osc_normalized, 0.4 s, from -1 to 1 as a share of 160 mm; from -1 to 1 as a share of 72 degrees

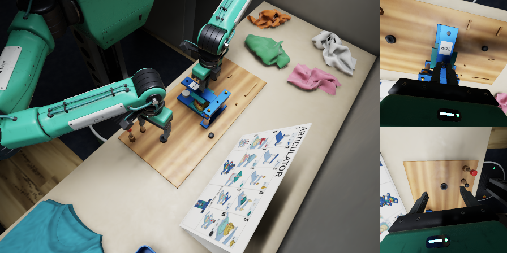R 523 -250 951, 1 0 -100, -99 -17 0, 83. L 534 1 951, 0 1 -100, -1 100 1, 15. Base. Camera 805 -487 1612, -26 42 -87, 77 63 7

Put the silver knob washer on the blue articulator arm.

[0.000, 0.000, 0.000, 0.000, 0.000, 0.000, -0.50, 0.010, -0.003, -0.058, 0.000, 0.000, 0.000, 1.00, 0.000, 0.000, 0.000]
